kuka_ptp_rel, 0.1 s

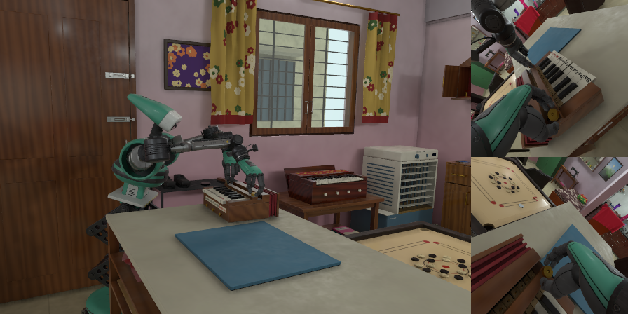R joints 137 61 -116 92 70 -82 73, 616 -400 117, -1 0 -100, 72 -69 -1, 26, tips 16 27 124, 24 67 125, 7 68 125, -10 42 57, -22 41 51. L joints 123 12 -93 89 101 -55 10, 491 -161 119, 1 0 -100, -36 93 0, 31, tips 15 -24 124, 24 -70 126, 6 -69 125, -9 -40 61, -22 -39 56. Torso joints 146. Base. Camera 622 -1917 466, -6 99 -13, 100 6 2

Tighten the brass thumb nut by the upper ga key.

R: PTP_REL {A1 -0.65, A2 2.58, A3 1.23, A4 -0.36, A5 4.40, A6 5.01, A7 -13.44}
R: GRIP(26.5)
R: SET_index({index_x -0.3, index_y 1.2, index_z 0.0})
R: SET_ring({ring_x -0.3, ring_y -0.8, ring_z 1.9})
R: SET_little({little_x -0.6, little_y 0.7, little_z 1.7})
L: PTP_REL {A1 4.23, A2 -1.83, A3 -3.31, A4 1.71, A5 -3.72, A6 -0.90, A7 15.09}
L: GRIP(30.3)
L: SET_index({index_x 0.1, index_y 1.1, index_z -0.2})
L: SET_middle({middle_x 0.0, middle_y 0.3, middle_z 1.1})
